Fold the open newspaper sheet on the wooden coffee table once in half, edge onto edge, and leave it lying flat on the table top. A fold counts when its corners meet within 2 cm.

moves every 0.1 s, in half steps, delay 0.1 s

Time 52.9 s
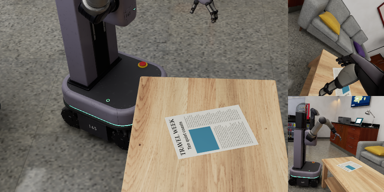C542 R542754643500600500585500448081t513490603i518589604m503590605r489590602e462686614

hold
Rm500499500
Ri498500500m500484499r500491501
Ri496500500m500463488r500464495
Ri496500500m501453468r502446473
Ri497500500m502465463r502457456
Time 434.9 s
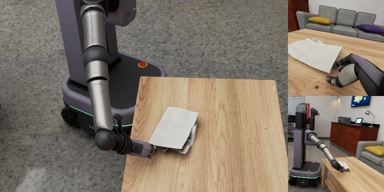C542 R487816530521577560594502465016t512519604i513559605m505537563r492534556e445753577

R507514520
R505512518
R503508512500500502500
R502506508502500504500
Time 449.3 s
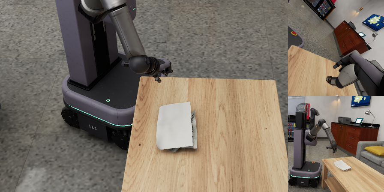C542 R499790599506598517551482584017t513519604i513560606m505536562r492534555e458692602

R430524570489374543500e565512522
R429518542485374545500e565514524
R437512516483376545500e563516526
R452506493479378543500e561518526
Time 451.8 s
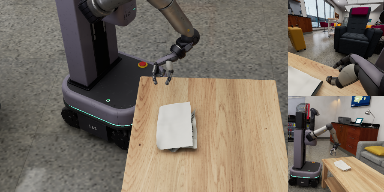C542 R500796591491571430401497511017t513519604i513560606m505536562r492534555e489706615

R497566484
R497564486
R499560486
R499548490
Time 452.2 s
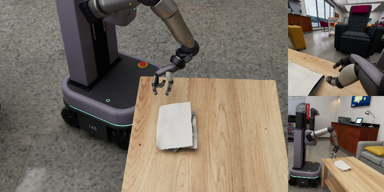C542 R500807589491570430401497511017t513519604i513560606m505536562r492534555e493714614

R498534492
R498520496
hold
hold
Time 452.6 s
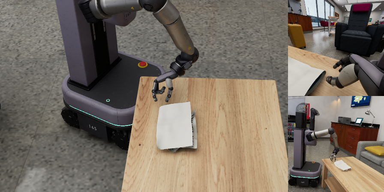C542 R499812588491570430401498511017t513519604i513560606m505536562r492534555e495718614

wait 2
R496502496502500502500t500497501i500503500
R495506490504500502500
R495510484506500504500t500497500
R497512480508502508500
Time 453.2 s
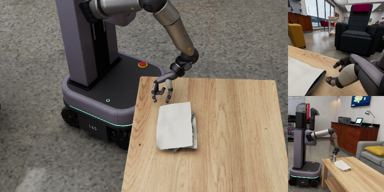C542 R499812587490571431401497511021t513516605i513562606m505536562r492534555e494719612

R499512476508502508500
R500512472508500506500
R500512472504500504500
R498512474
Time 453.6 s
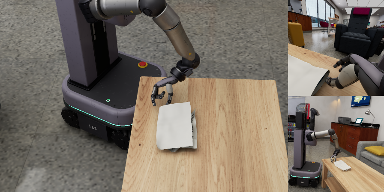C542 R499815583487574434401492511022t513515604i513563606m505536562r492534555e494722610

R499512476
R497512476
R497510480
R499508486
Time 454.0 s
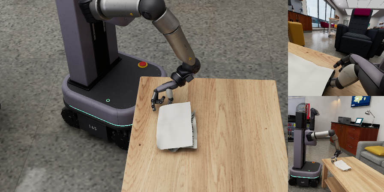C542 R498817578486574434401491511022t513515604i513563606m505536562r492534555e494724608

R498506492
R500506496
R500506498
hold
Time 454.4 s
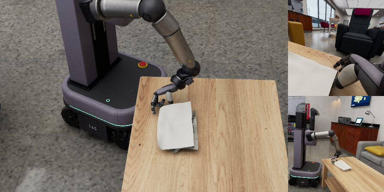C542 R498818577486574434401491511021t513516604i513563606m505536562r492534555e494725608

hold
R498504500
Rt498499501
Rt497499501
hold
Rt495499500
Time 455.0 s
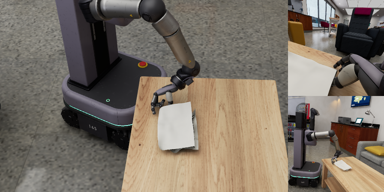C542 R498818577487574434401492511021t515516605i513563606m505536562r492534555e494725608

hold
Rt494499500
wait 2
R504504500t497505500i500494500
R508504498502500502500t498506500
R510504499502500506500t498506500i500494500
R510504499503500510500t498506499i500494499
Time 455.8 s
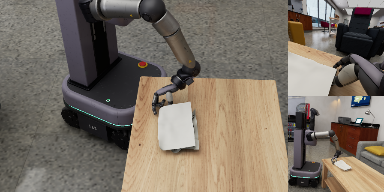C542 R499818577487574434401492511015t515520605i513558606m505536562r492534555e494726608

R510502499505500518500t497505500i500494500
R512500499508500529500t497504500i500494500
R512500499510502537500t497504500i500495500
R514500499511502543500t497505500i500496500
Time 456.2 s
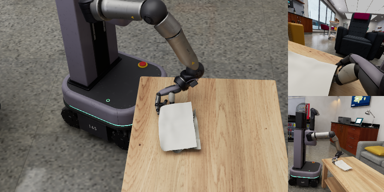C542 R501818576479574436402481510005t516526605i513551606m505536562r492534555e496731609

R514502499511502547500t497502499i500497499
R512502499513504549500t497506498i501493498m500500499r500500499
R510502501513504545500t498510497i502488496m500500497r500500497
R508502500512504541500t498510497i502488496
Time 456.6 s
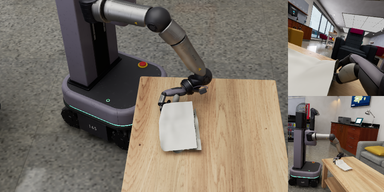C542 R502818576459570441411456510000t515531604i514547605m505536562r492534555e499742612

R504500502508504527500m500500497
R502500502505502514500m500500497r500500498
Ri501494498r500500498
Rt499504499i501496499m500500497r500500498
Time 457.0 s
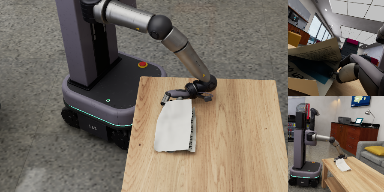C542 R503818576448566445418443509000t515534603i514543604m505537558r492534552e500747613

Rr500500498
Rt498503499m500500498r500500498
Rt498502499i500497499m500501498r500501498
Rt498500500i500498500m500501500r499501499
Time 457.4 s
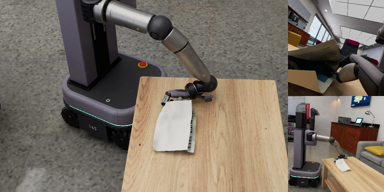C542 R503818576448566445418443509000t515534603i515543605m505537555r492534549e500747613

Ri500499500m500500502r500501501
Rt498499501i500499500m500499503r500500502
Rm500499503r500500503
Ri500499500m500500503
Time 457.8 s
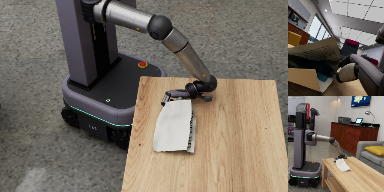C542 R503818576448566445418443509000t515534604i514545605m505536557r492535551e500747613

Rr500500502
R498498500498500496500t498497500i500500499m500500502
R494494500495498486500t497491501i499507500m500500502r500499502e495472486
R492492502493498476500t498485501i499514500m500500503r500499503
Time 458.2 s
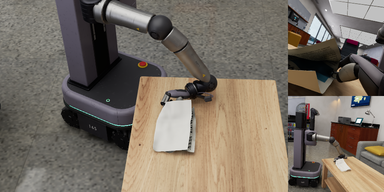C542 R503818576450566445417445509000t515533604i514546605m505536560r492534553e500746612

R488492501490496465500t498484501i499515500m500500502
R488494503490496461500t498484501
R486496503491498457500t498485500m500500501
R486498505490498459500t497486500
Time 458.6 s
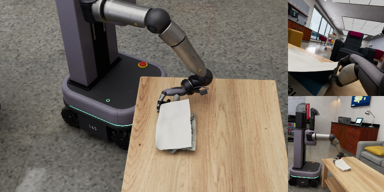C542 R501817576465572440407463510015t514521604i513561605m505536562r492534555e498735609

R486500503490500461500t497488500
R486500505490500465500t497491500
R488500505492500469500
R490498507493500478500t497496500
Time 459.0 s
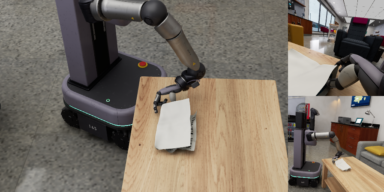C542 R499817577481574436402484511025t513511604i513561605m505537563r492534555e495727608

R491496512495500484500t498499500
R493490518t500504501
R497484524t501507501
R502480530
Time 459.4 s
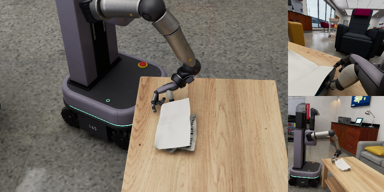C542 R499816579486574434401491511024t511513605i513561605m505537563r492534555e494723609

R504476534t501504500
R506470536
R506464538498500500500
R510456539496500500500
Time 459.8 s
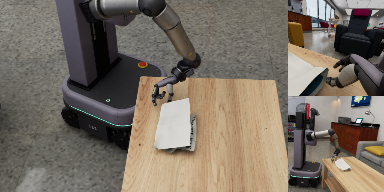C542 R499812585486574434401491511020t512517605i513561605m505537563r492534555e494719611

R514450535494498498500
R520442531492498496500e491462519
R523438523492500496500
R523438517494500496500
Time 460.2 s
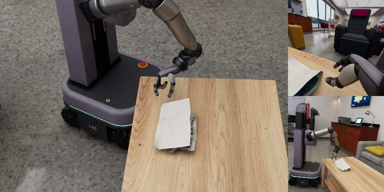C542 R502803590488572431401494510020t512517605i513561605m505537563r492534555e493713615

R523442511496500496500
R522454507498500496500
R518466503
R512478501
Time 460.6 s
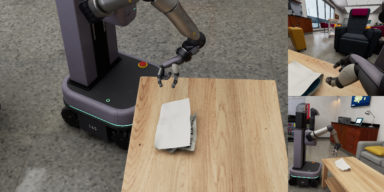C542 R506795591490571430401496511020t512517605i513561605m505537563r492534555e491708616

hold
hold
hold
hold
R503496486502500496500
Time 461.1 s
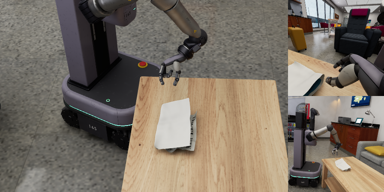C542 R507794591490571430401496511020t512517605i513561605m505537563r492534555e491708617

R504494468504498492500
R505492444509498486500
R504492428513498481500
R505494416517496477500
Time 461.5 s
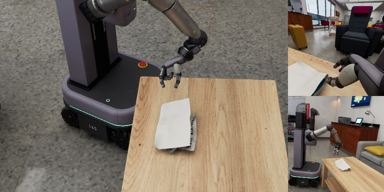C542 R508793582496575434401503510020t512517605i513561605m505537563r492534555e487706612

R505496412520494473500
R507500410522494471500
R507506414522494467500
R505514422522494467500
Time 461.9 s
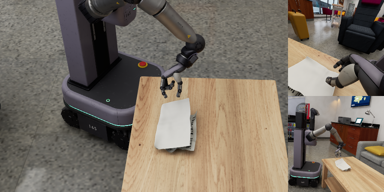C542 R509794569509582443402516508020t512517605i513561605m505537563r492534555e477705603

R502520434524494465500
R501528448524494465500
R500534462524494467500e437520446
R499534476520494471500
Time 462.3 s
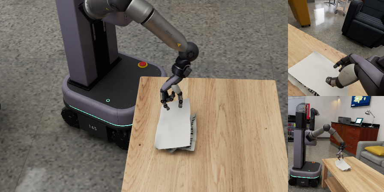C542 R510798560526585455406534509020t512517605i513561605m505537563r492534555e467707594

R499532488515496477500
R498536496
R498542500
R500548500
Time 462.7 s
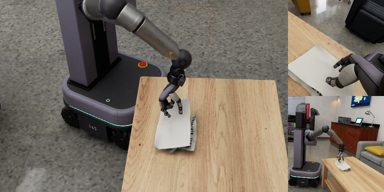C542 R510804559536585461410542510020t512517605i513561605m505537563r492534555e463710590

R500548500
R500544502
R500538502
R500530502
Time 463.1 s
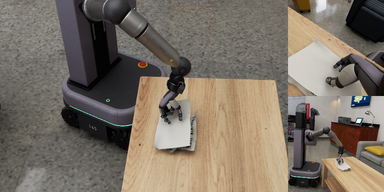C542 R511812559536585461410542510020t512517605i513561605m505537563r492534555e466714589

R500524502
R500518502
R500514500
R500508500
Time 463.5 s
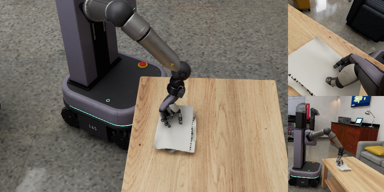C542 R511816559536585461410542510020t512517605i513561605m505537563r492534555e468716589

R500506500
Ri500501500
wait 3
Ri499503501
R500502500
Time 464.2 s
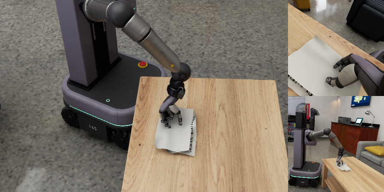C542 R510816558536585461410542510019t512517605i513560605m505537563r492534555e468716589

R502504500
R504504500
R508504500i499504501
R512504501
R514504501i499505500
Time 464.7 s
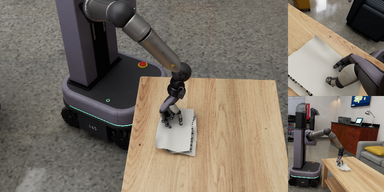C542 R511816558536585461410542510019t512517605i513560606m505537563r492534555e469717589

R514504499
R514504499
R514504499
Ri499505501
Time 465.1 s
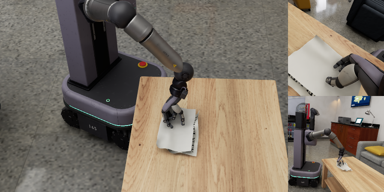C542 R513816558535585461410542510020t512517605i513561605m505537563r492534555e470718589

R510504501
hold
R506506500i500504500
hold
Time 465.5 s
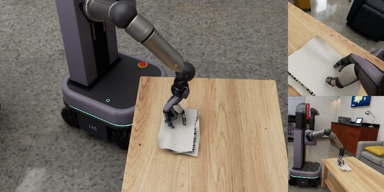C542 R514816558535585461410542510020t512517605i513562605m505537563r492534555e471718589

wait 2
R502494500i499503501
R502480500
R500460500
R500440502e472470500
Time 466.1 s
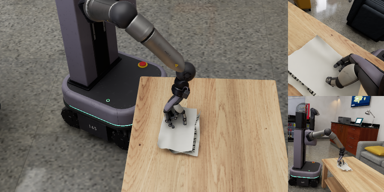C542 R514815558536585461410542510021t512517605i512565606m505537563r492534555e470716590

R500418502i500498500
R500402502i500497500
R500390500
R500388502i500498499
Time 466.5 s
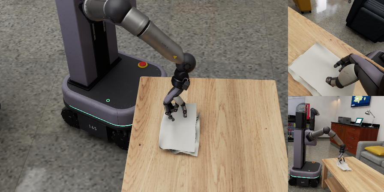C542 R514802558536585461410543510020t512517605i512563606m505537563r492534555e464709591

R500400502
R500416502
R500444502
hold
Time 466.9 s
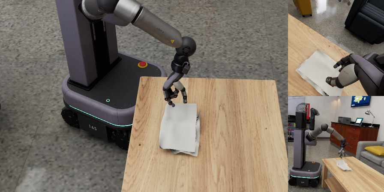C542 R514786558536585461410543510020t512517605i512561605m505537563r492534555e459703593

hold
hold
hold
hold
R498500500500502498500
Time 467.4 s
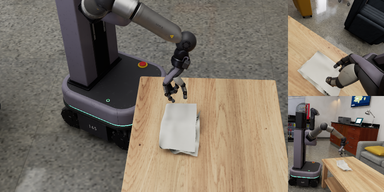C542 R514784558536585461410542510020t512517605i512561605m505537563r492534555e459702593

R498500500500508496500e492506492
R496500500498516492500
R494500498497526488500e483512485
R492502498497538484500e479514483
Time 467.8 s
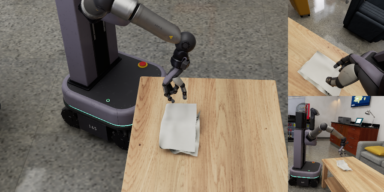C542 R514784558536583457414547518020t512517605i512561605m505537563r492534555e457703592

R490502495495550480500e473520478
R486504495495560476500e469520478
R484504495496570472500e463524476
R480504495496580470500e459528474
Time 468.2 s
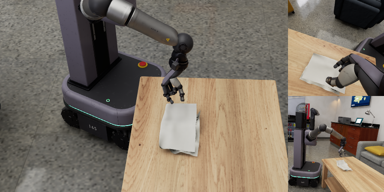C542 R512785556531578446428557540020t512517605i512561605m505537563r492534555e453706588

R478502495498588468500e454532471
R476504495498596466500e450536471
R474504496500604466500e448538473
R472504498502610464500e445540475
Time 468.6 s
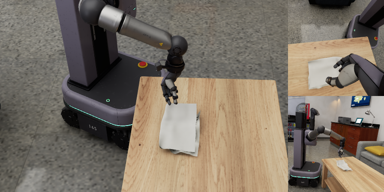C542 R508785555513573433469567567020t512517605i512561605m505537563r492534555e445712584

R472502500506614464500e443542479
R472502502508616466500e441544480
R474502502510616469500e445548483
R474500502512616469500e443546487
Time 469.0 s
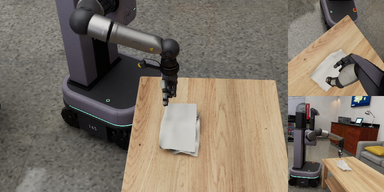C542 R502786555484576437528565571020t512517605i512561605m505537563r492534555e436719580

R476500503514614471500e442546491
R480498503516610471500e446544493
R482498501518604473500e450544495
R484496499520596475500e456540497
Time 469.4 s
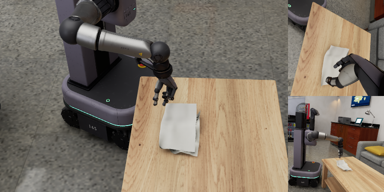C542 R498786556464585460575551542020t512517605i512561605m505537563r492534555e427726579

R486496499519588477500e460538500
R488496499517578481500e464532502
R490496497515566485500e470528502
R492496498513554487500
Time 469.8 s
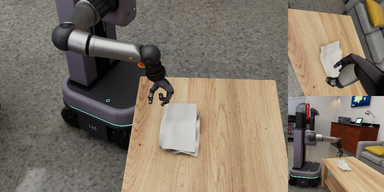C542 R495786556462592487592539507020t512517605i512561605m505537563r492534555e420732579

R494496498511542491500
R498496500506528492500
R500496500504516496500
hold
